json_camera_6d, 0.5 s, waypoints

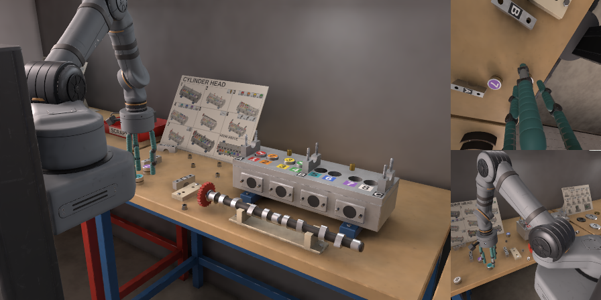R -266 64 1265, 0 94 35, 48 31 -82, 55. Base. Camera 1359, 0 -94 -34
{"arm": {"position": [-0.266, 0.064, 1.265], "rotation": [0.875, -0.173, 0.451, 0.483, 0.308, -0.819], "gripper": 0.055}, "base": [0.000, 0.000, 0.000]}

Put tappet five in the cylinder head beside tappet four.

{"arm": {"position": [-0.266, 0.076, 1.269], "rotation": [0.879, -0.169, 0.445, 0.476, 0.308, -0.824], "gripper": 0.030}, "base": [0.000, 0.000, 0.000]}
